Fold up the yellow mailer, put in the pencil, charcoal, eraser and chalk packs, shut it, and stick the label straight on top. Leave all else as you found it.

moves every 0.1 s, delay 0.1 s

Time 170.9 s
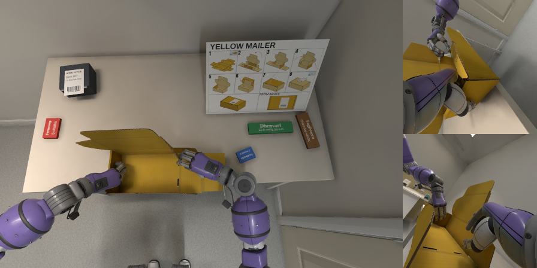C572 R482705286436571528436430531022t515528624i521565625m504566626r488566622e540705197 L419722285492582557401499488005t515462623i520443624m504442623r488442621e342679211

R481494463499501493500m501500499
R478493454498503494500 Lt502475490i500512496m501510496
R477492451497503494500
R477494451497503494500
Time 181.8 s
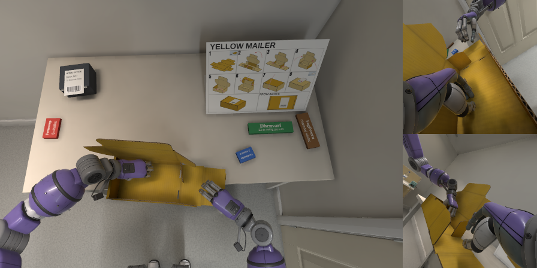C572 R505714260444568547447427543022t515528624i522565625m503565625r487566622e546702157 L442727283500600506401501484010t515464622i521440623m504436625r488434622e362680231

R497504458
R487517467
R482524484
R482525502e490509502
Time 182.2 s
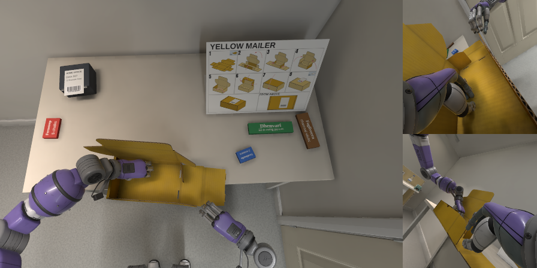C572 R501719246444568547447427543022t515528624i522565625m503565625r487566622e540702143 L442727282500600506401501484010t515464622i521440623m504436625r488434622e362680231

R486518519
R489509531
R485503534499498499500
R478501532499495498500m501503501
